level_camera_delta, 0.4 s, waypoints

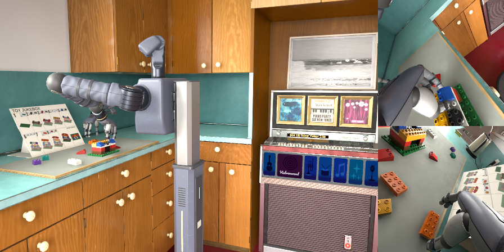R -623 344 2153, 0 100 0, -32 0 -95, 85, tips 15 -3 124, 24 97 126, 6 97 125, -10 40 66, -22 39 60. L -443 327 1886, -1 100 0, -41 0 -91, 14, tips 14 -26 124, 16 -66 125, 7 -45 63, -10 -43 56, -22 -41 51. Base. Camera 413, 0 13 99, 100 1 0

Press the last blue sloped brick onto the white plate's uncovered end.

R499500500500500500499t500500500i500500499m500499500r500500499l500500500 L500512499499500500486t504465486i506535484m500500500r500500500l500500500 B500500500
